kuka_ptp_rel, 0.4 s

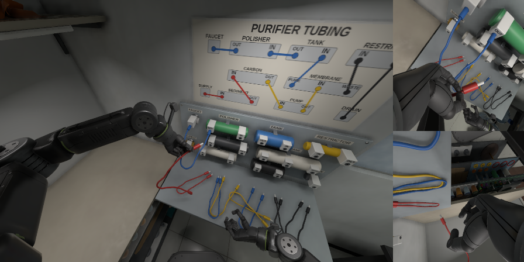R joints -40 42 -14 120 104 -29 135, 287 -129 140, 81 58 7, -37 60 -71, 14, tips 14 20 91, 14 59 91, 5 36 62, -8 34 55, -18 33 50. L joints 76 44 -74 118 93 -70 125, 421 12 372, -33 -84 -43, -48 -25 84, 0, tips 15 -32 90, 16 -46 92, 6 -38 53, -8 -36 47, -18 -35 43. Torso joints 851. Base. Head 0 44. Camera 134 0 746, 72 0 -69, 0 -100 0

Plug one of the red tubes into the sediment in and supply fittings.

R: PTP_REL {A1 -4.19, A2 -12.87, A3 -1.59, A4 -3.50, A5 6.38, A6 6.47, A7 2.69}
R: GRIP(14.5)
L: PTP_REL {A1 -0.14, A2 -15.93, A3 -4.82, A4 -4.01, A5 -9.59, A6 0.75, A7 16.58}
L: GRIP(0.2)
